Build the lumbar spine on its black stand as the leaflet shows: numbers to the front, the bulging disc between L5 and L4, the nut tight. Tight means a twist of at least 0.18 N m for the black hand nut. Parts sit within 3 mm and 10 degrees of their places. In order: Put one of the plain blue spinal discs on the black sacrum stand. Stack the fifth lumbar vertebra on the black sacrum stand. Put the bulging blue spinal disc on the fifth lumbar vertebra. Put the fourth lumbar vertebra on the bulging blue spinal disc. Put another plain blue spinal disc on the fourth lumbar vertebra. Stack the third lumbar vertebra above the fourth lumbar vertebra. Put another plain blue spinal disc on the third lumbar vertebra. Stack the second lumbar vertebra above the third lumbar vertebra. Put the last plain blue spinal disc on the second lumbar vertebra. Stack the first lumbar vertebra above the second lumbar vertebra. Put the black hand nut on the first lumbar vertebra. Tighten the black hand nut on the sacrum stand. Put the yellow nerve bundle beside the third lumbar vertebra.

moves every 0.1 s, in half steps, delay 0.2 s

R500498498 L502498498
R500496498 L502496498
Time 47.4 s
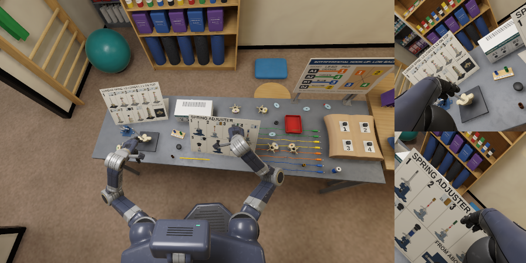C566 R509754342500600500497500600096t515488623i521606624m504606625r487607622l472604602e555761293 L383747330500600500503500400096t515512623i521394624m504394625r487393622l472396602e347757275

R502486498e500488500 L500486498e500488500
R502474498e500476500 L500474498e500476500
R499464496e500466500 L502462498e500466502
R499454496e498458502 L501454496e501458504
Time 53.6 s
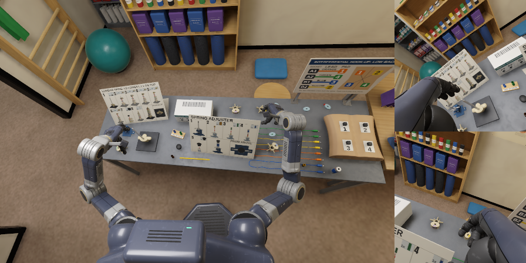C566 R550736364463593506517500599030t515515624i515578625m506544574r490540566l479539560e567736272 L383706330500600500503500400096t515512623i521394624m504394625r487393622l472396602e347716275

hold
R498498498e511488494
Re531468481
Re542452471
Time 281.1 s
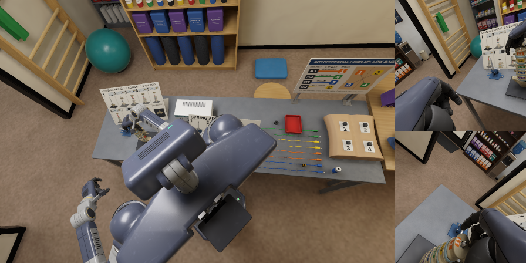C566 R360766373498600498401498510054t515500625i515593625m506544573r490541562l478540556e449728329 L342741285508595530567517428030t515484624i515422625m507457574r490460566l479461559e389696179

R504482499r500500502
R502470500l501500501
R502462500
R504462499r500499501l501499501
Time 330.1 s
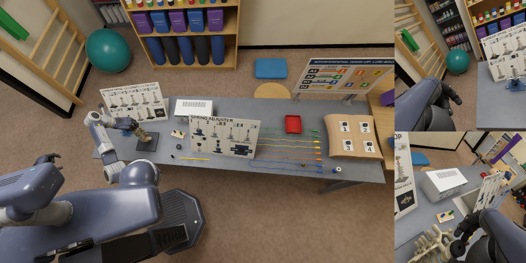C566 R361757372500600500594500535034t514522624i524571625m506571625r490540558l478540554e369720295 L270741318520595524529517406030t515484624i515422625m507457574r490460566l479461559e267696202

R504500499500400500500l501499504
R504498499500400500500r500501503
R502498498500400500500r500500502
R502500498500400500500l500500501
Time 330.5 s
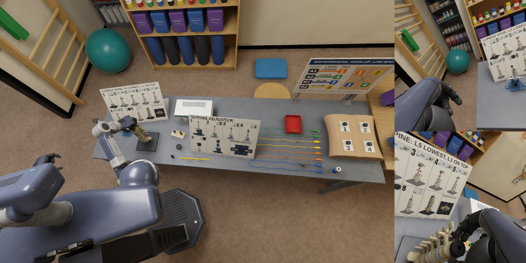C566 R361757372500600500543500590034t515522624i523572625m506571625r490541564l479539558e381734284 L271741318520595524529517406030t515484624i515422625m507457574r490460566l479461559e267696203

R504500499500400502500
R504500499500400502500r500499501e524510522
R504500499500400500500
R504500499498398500500
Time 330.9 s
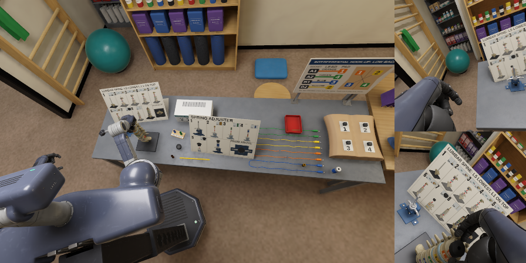C566 R361757372500600500468500595034t515522624i523572625m506571625r490541565l479539560e393742283 L271741318520595524529517406030t515484624i515422625m507457574r490460566l479461559e267696203

R502500500498398502500
R502500500498400502500
R504500497498400500500e485464582
R504498497498398500500
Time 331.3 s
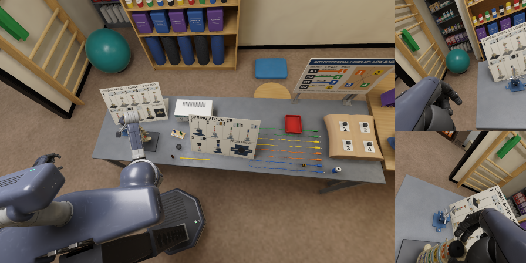C566 R360757372501600501411500545034t515522624i523572625m506571625r490540566l479539560e394741293 L271741318520595524529517406030t515484624i515422625m507457574r490460566l479461559e267696203

R504498499498398500500
R506498499498404500500
R504498499498426502500
R504498499500448502500e515476544
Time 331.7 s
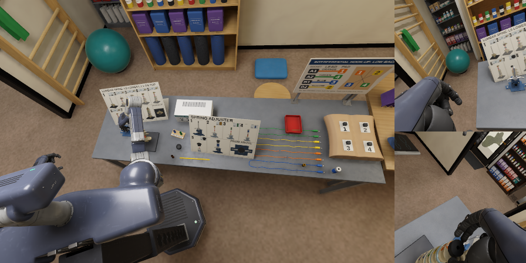C566 R360757372501600500405501469034t515522624i523572625m506571625r490540566l479539560e392732311 L271741318520595524530517406030t515484624i515422625m507457574r490460566l479461559e267696202

R504498497502460500500e535490539
R504500497500478500500
R504500499
hold
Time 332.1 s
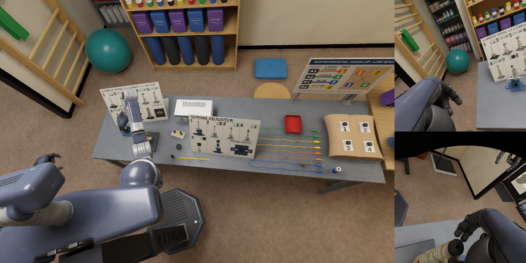C566 R361757372501600500424501435034t515522624i523572625m506571625r490540566l479539560e397727322 L271741318520595524529517406030t515484624i515422625m507457574r490460566l479461559e268696202

hold
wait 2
Rt500504500i500496500m500496500
hold
R504498497500502500500t500504500i500496500m500496500
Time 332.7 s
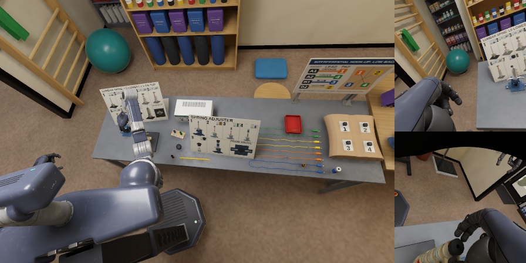C566 R361757372500600500424500435034t515522624i523572625m506571625r490540566l479539560e397727323 L271741318520595524529517406030t515484624i515422625m507457574r490460566l479461559e267696202

Rt500503500i500496500m500496500
Rt500503500i500496500m500496500
R502500498t500503500i500496500m500496500
R502500498500502500500t500499500i500501500m500495500
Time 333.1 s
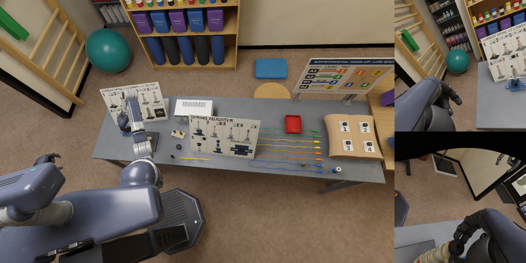C566 R361757372500600500423500436024t515527624i523566625m506565625r490540566l479539560e398727323 L271741318520595524529517406030t515484624i515422625m507457574r490460566l479461559e267696202

R502500498500506500500t500504499i500499499m500499499
R504500499500522500500t501511497i499496499m500497498r500500498l500501498
R504500499500542500500t501514497i499495499m500497498r500500497l501500497
R502498498500570500500t501510498r500500497l501501497
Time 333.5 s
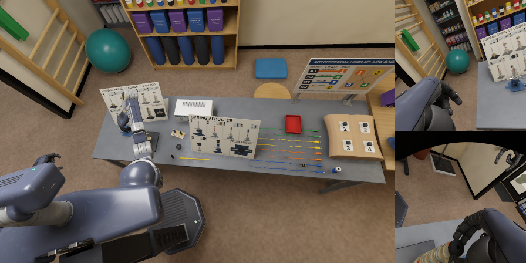C566 R360757372500600500421500439023t515527624i524565625m506563625r490540566l479539560e397727322 L271741318520595524529517406030t515484624i515422625m507457574r490460566l479461559e267696202

R502498498500596500500t502511498m500496499r500500497l501501497
R502500498502606500500t502513496i499494498m500495498r500500497
R502500498502606500500t503515496m499494498r500500497l500500498
R502500498500606500500t503516495i499493498r500500497l500500498
